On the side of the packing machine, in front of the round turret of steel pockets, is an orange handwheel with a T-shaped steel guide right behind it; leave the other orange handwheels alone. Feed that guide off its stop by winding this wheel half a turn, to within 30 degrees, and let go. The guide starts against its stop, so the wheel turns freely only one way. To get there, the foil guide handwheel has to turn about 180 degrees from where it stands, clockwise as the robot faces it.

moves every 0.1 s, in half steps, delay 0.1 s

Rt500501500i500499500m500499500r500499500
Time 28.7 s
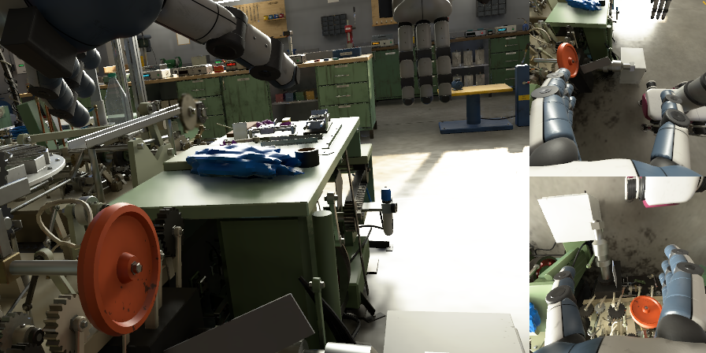C514 R554521442500600500474500403126t500425645i523574647m500574647r477574647e615435486 L483503340522554581596504471126t500576645i523426647m500426647r477426647e527432253

R486504496501504504500t500509500i500491500m500491500r500491500
R466508492500510508500t500512500i500488500m500488500r500488500
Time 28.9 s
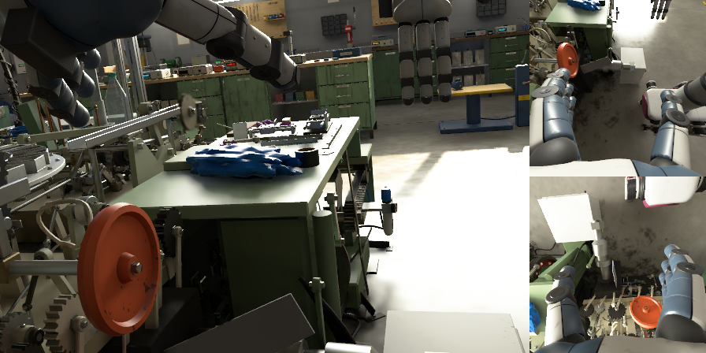C514 R554521442500600500474500403126t500425645i523573647m500573647r477573647e615435487 L483503340522554581596504471126t500576645i523426647m500426647r477426647e527432253

R441516485503518516500t500511499i500489499m500489499r500489499
R418522479503526524500t500508499i500490499m500490499r500490499
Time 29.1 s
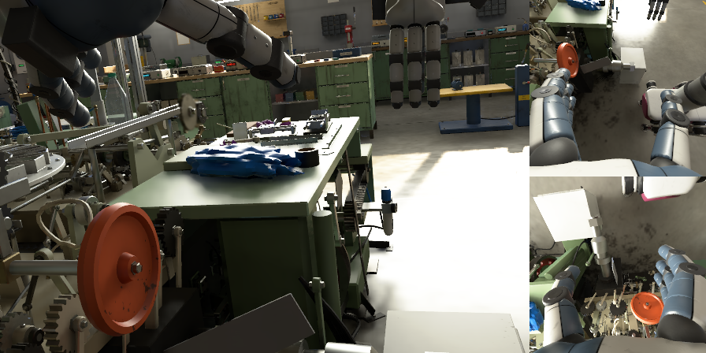C514 R549522441496600501469499405112t500434646i523563647m500563647r477563647e612434485 L483503340522554581596504471126t500576645i523426647m500426647r477426647e527432253

R404526475503532529500t500507500i500489500m500489500r500489500e421478468
R399526477503532529500t500506500i500488500m500488500r500488500e413486464
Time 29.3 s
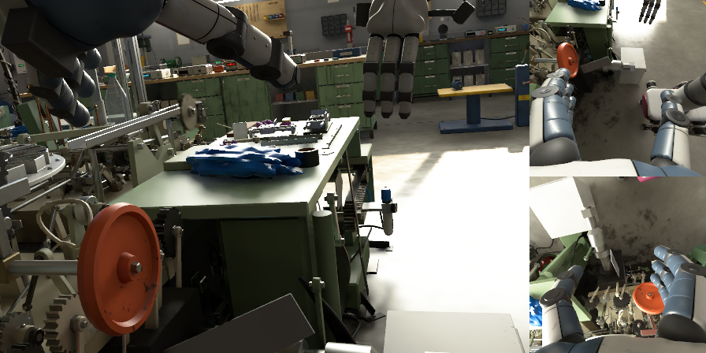C514 R540524439487599503460498409101t500438645i523558646m500558646r477558646e604430482 L483503340522554581596504471126t500576645i523426647m500426647r477426647e527432253

R398526475503532529500t500507500i500495500m500495500r500495500e410490459
R400526475503532530500t500507500i500495500m500495500r500495500e410496453
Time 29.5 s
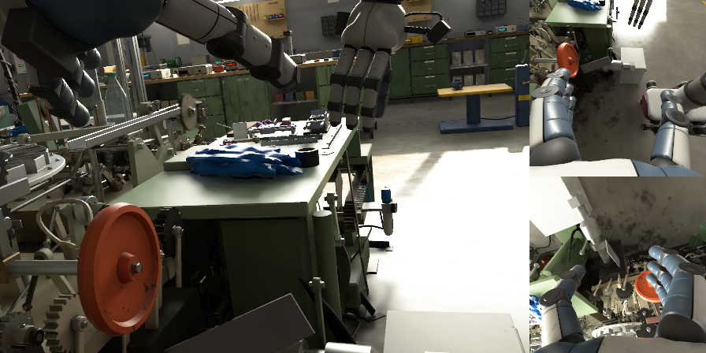C514 R531527437480598506452496413094t500441645i523552647m500552647r477552647e595429478 L483503340522554581596504472126t500576645i523426647m500426647r477426647e527432253

R399526473503532530500t500508499i500496500m500496500r500496500e410508453
R399526473503532530500t500502500i500499500m500499500r500499500e412518452
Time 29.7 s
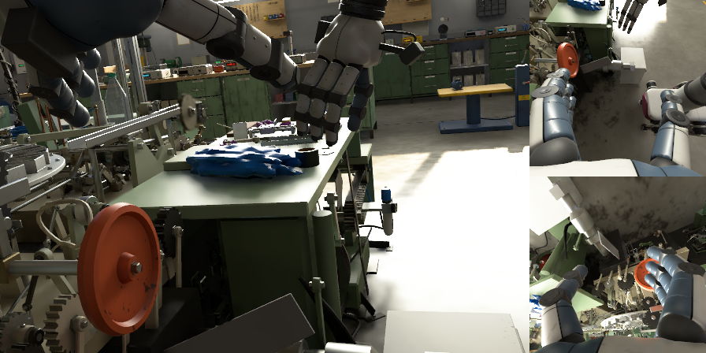C514 R518530434470595511440490420086t500445645i523549647m500549647r477549647e585428473 L483503340522554581596504472126t500576645i523426647m500426647r477426647e527432253

R399526473503532530500t500508500i500493500m500493500r500493500e413528450
R399528473503532530500t500502500i500499500m500499500r500499500e414536447
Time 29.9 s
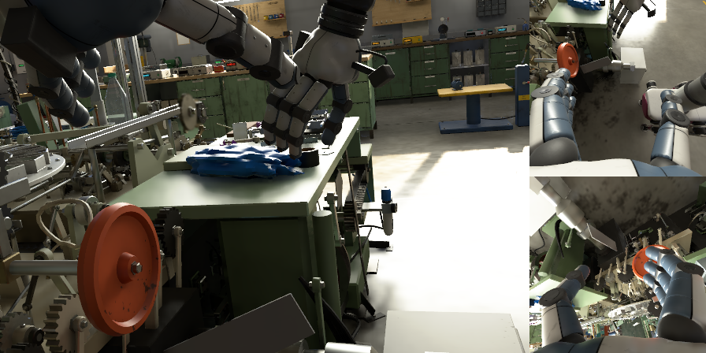C514 R507533431462591517432485428082t500448645i523548647m500548647r477548647e575430467 L483503340522554581596504472126t500576645i523426647m500426647r477426647e527432253

R397528473503532530500t500504500i500499500m500499500r500499500e418542444
R398526475505532530500t500512499i500495500m500495500r500495500e421550441
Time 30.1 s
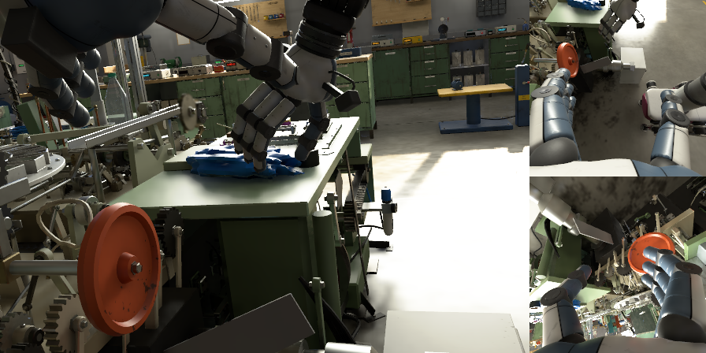C514 R496536428455587523426479436077t500450645i523545647m500545647r477545647e566433462 L483503340522554581596504472126t500576645i523426647m500426647r477426647e527432253

R397526473505530530500t500502500i500501500m500501500r500501500
R396526474504530532500
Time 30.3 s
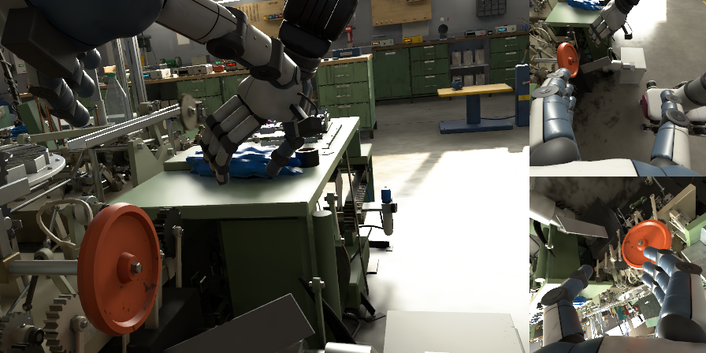C514 R486539426450581530421472445070t500455645i523543647m500543647r477543647e557438455 L483503340522554581596504472126t500576645i523426647m500426647r477426647e527432253

R397528473504532532500
R397528473505532530500
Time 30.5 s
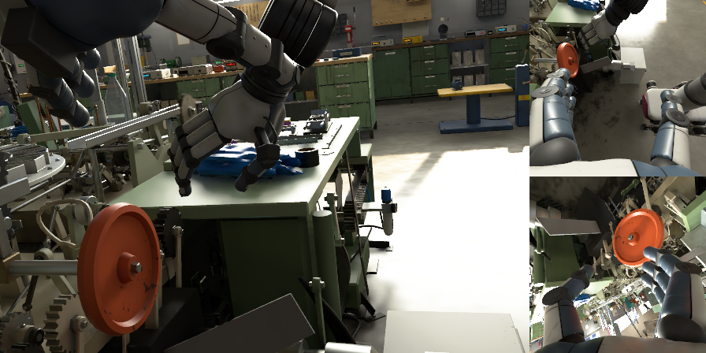C514 R477541424446577535420466451072t500455645i523545647m500545647r477545647e550444448 L483503340522554581596504472126t500576645i523426647m500426647r477426647e527432253

R396526474505532530500e446584414
R396526476505532530500
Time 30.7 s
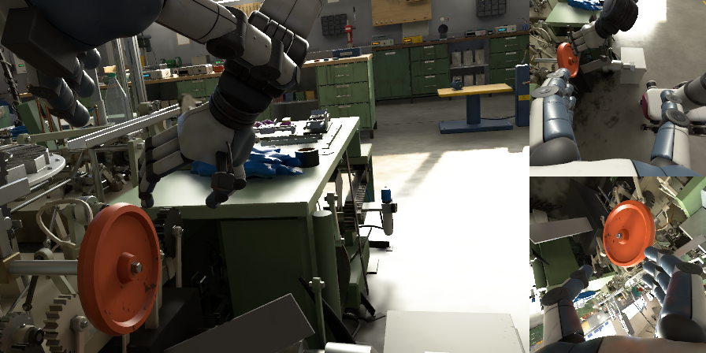C514 R466544421444571542418459460075t500453645i523546647m500546647r477546647e543452438 L483503340522554581596504472126t500576645i523426647m500426647r477426647e527432253

R411524477504528526500
R431518482505520522500
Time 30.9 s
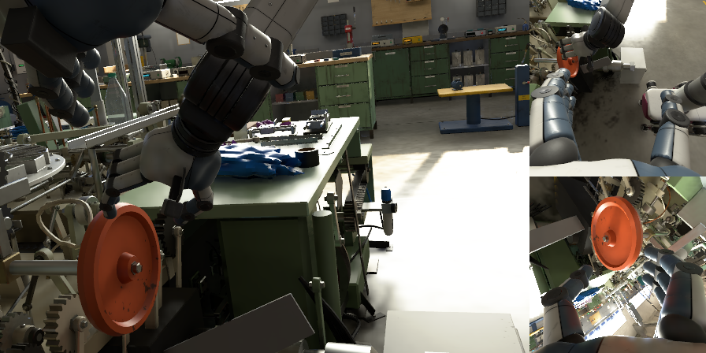C514 R453547418442563552419449472075t500453645i523546647m500546647r477546647e538461429 L483503340522554581596504472126t500576645i523426647m500426647r477426647e527432253

R459510490503512516500
R482504497
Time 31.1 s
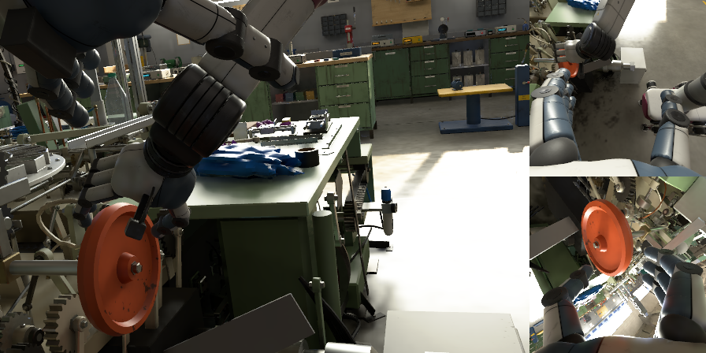C514 R447549416442559557420444476075t500453645i523546647m500546647r477546647e536469420 L483503340522554581596504472126t500576645i523426647m500426647r477426647e527432253

hold
hold
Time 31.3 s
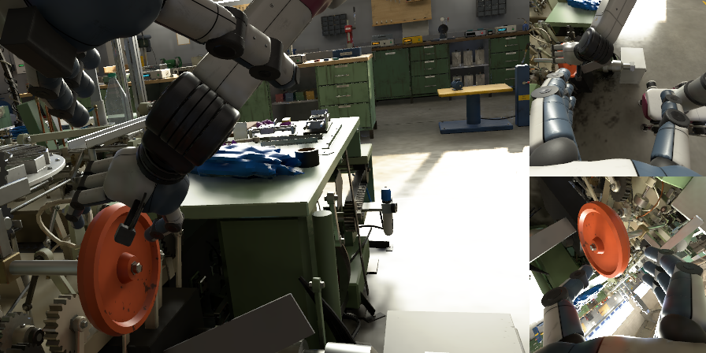C514 R445549416442557557421443477075t500453645i523546647m500546647r477546647e535472418 L483503340522554581596504471126t500576645i523426647m500426647r477426647e527432253

hold
hold
hold
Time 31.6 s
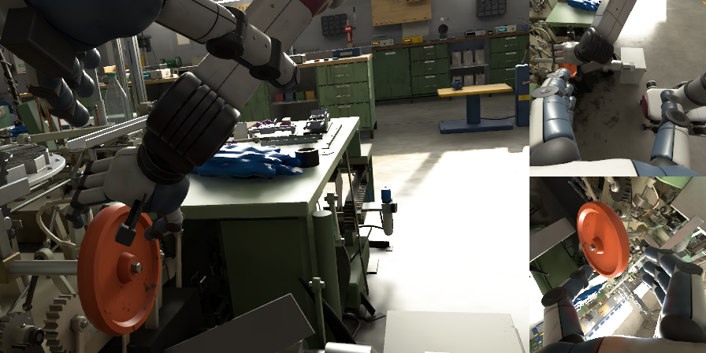C514 R445549416441557557421443477075t500453645i523546647m500546647r477546647e535472418 L483503340522554581596504471126t500576645i523426647m500426647r477426647e527432253

R501498502
hold
hold
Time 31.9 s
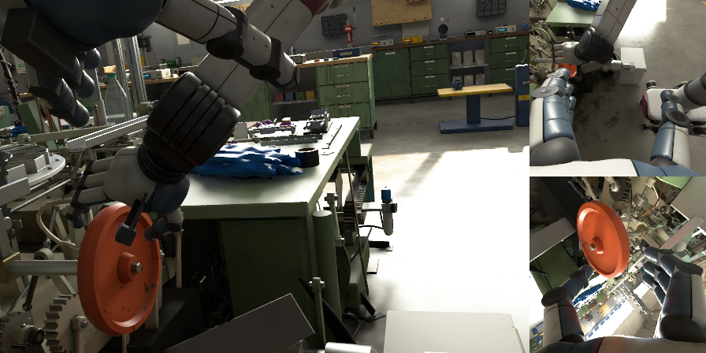C514 R445549416441557557421443477075t500453645i523546647m500546647r477546647e536472418 L483503340522554581596504471126t500576645i523426647m500426647r477426647e527432253

R499502503
R490508507
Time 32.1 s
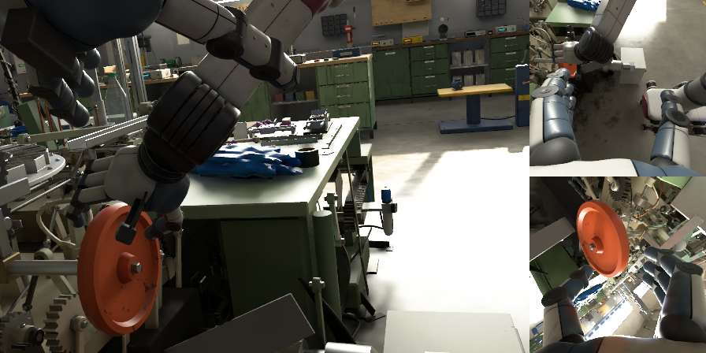C514 R445549416441557557421443477075t500453645i523546647m500546647r477546647e536472418 L483503340522554581596504471126t500576645i523426647m500426647r477426647e527432253

R479514515500502500500
R470524526
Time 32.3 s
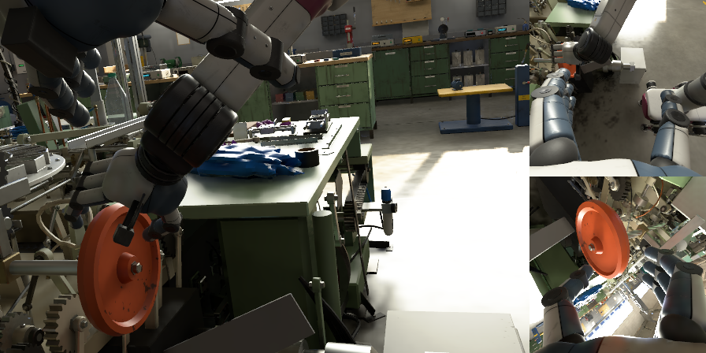C514 R445549417441557557421443477075t500453645i523546647m500546647r477546647e535473418 L483503340522554581596504471126t500576645i523426647m500426647r477426647e527432253

R464532532t500503500i500496500m500496500r500496500
R466532533t500504500i500495500m500495500r500495500
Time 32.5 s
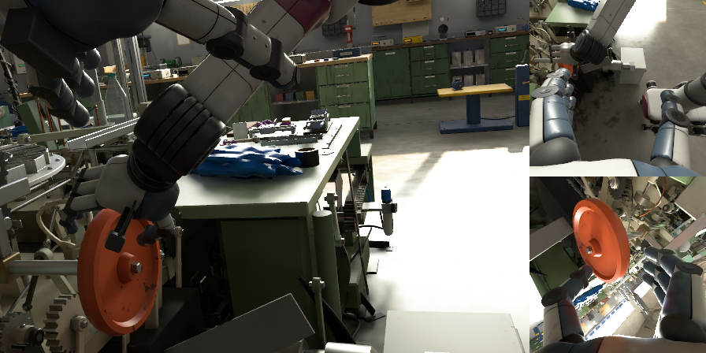C514 R441553420442557558421443478075t500453645i523546647m500546647r477546647e535477417 L483503340522554581596504471126t500576645i523426647m500426647r477426647e527432253

R473530527i500495500m500495500r500495500
R481524520t500504500i500495500m500495500r500495500
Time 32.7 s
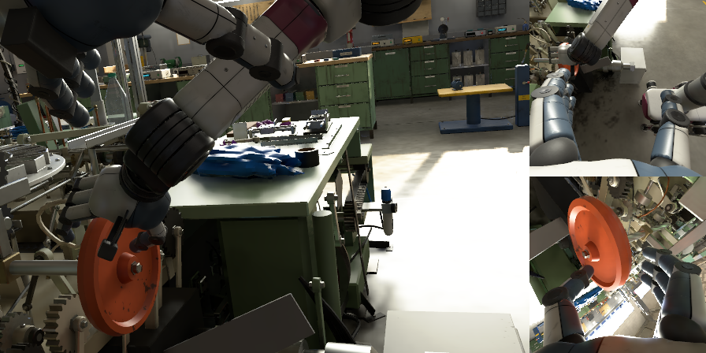C514 R437556424442557558421443478070t500455645i523543647m500543647r477543647e536483415 L483503340522554581596504471126t500576645i523426647m500426647r477426647e527432253

R488516514t500504500i500495500m500495500r500495500
R494508508t500504500i500495500m500495500r500495500
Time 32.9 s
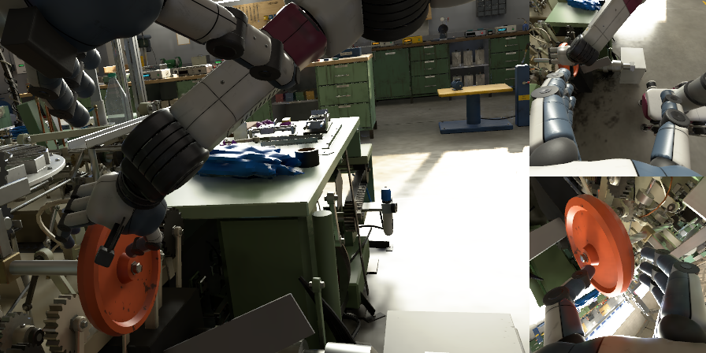C514 R435558426442557558421443478065t500457645i523540647m500540647r477540647e536488413 L483503340522554581596504471126t500576645i523426647m500426647r477426647e527432253

Rt500505500i500495500m500495500r500495500
Rt500505500i500495500m500495500r500495500
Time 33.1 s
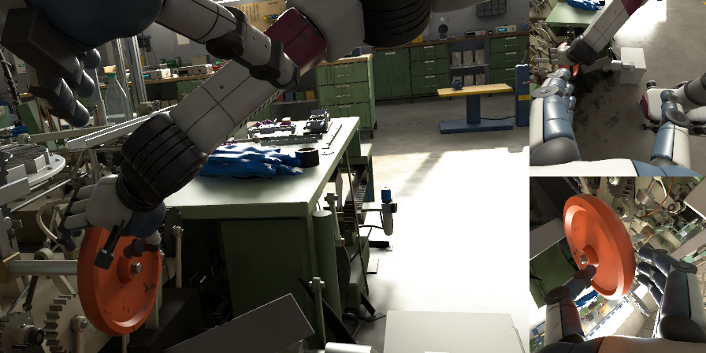C514 R435559426442557558421443478061t500458645i523538647m500538647r477538647e537489413 L483503340522554581596504471126t500576645i523426647m500426647r477426647e527432253

Rt500505500i500495500m500499500r500495500
Rt500505500i500501500r500499500
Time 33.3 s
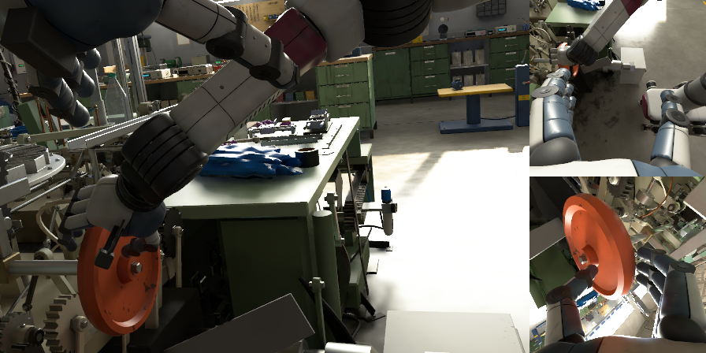C514 R435559426442557558421443477056t500462645i523535647m500536647r477535647e537489413 L483503340522554581596504471126t500576645i523426647m500426647r477426647e527432253

R500502500t500505500i500501500m500501500r500501500
Rt500505500r500501500
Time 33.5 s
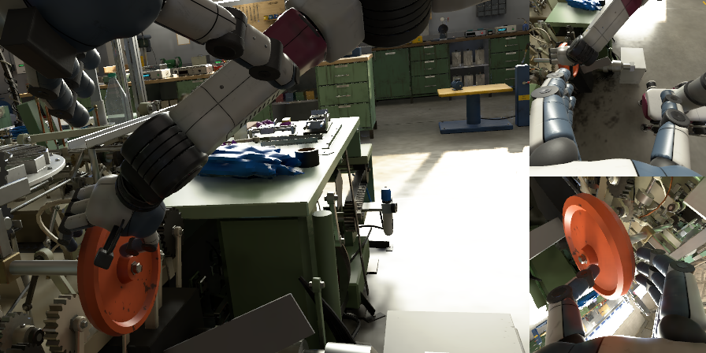C514 R435559426442557558421443477054t500463645i523535647m500536647r477535647e537489413 L483503340522554581596504471126t500576645i523426647m500426647r477426647e527432253

Rt500505500
Rt500501500i500499500m500499500r500499500
Rt500513497i500492499m500492499r500492499
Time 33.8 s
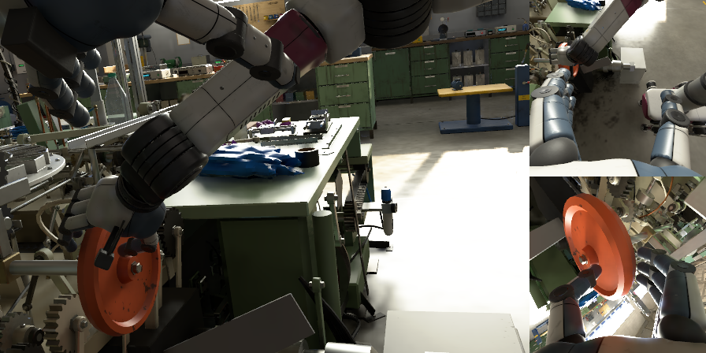C514 R435559426442557558421443478052t500467645i523536647m500537647r477536647e537490412 L483503340522554581596504471126t500576645i523426647m500426647r477426647e527432253

Rt500526491i500485497m500485497r500485497
Rt500535486i500480496m500481496r500480496
Rt500532487m500482496
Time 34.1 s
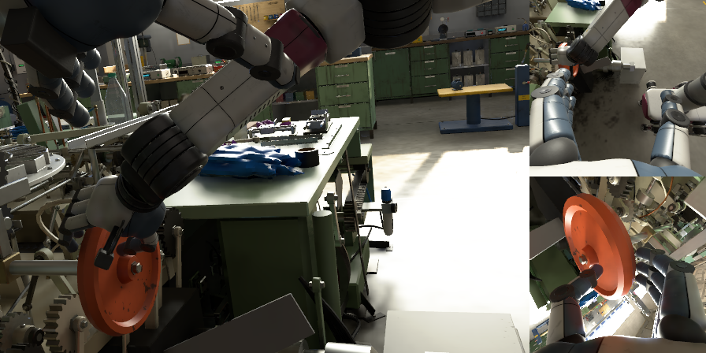C514 R435559426442557558421443478047t500470645i523534647m500534646r477534647e537490412 L483503340522554581596504471126t500576645i523426647m500426647r477426647e527432253

Rt500532487i500479495m500479496r500479495
Rr500478495
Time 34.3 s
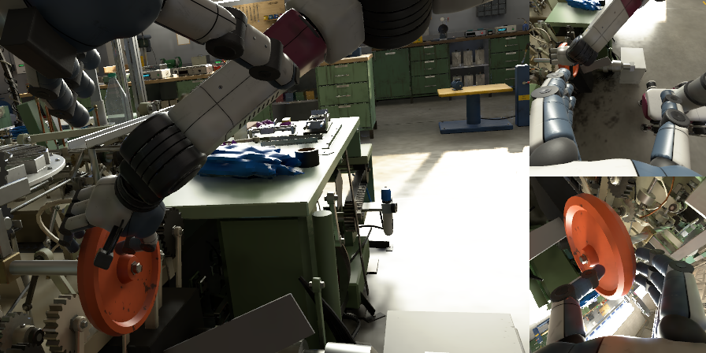C514 R435559426443558558421443478044t500472644i523534647m500534646r477533647e537490412 L483503340522554581596504471126t500576645i523426647m500426647r477426647e527432253

Rt500530488i500479495
R500500500m500480495
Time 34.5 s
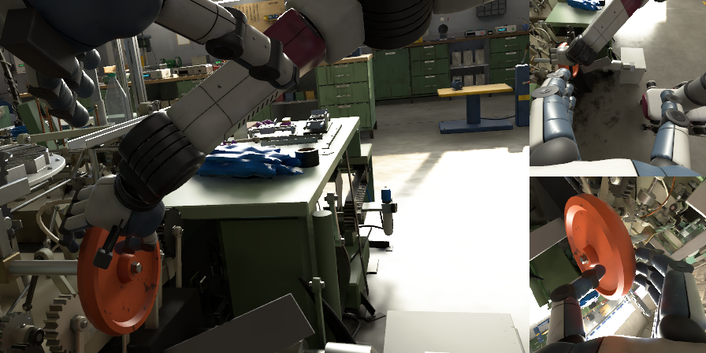C514 R435559426443558558420444479042t500473643i523533647m500533647r477533647e537490412 L483503340522554581596504471126t500576645i523426647m500426647r477426647e527432253

R501498504493498504500
R501494510485498507500
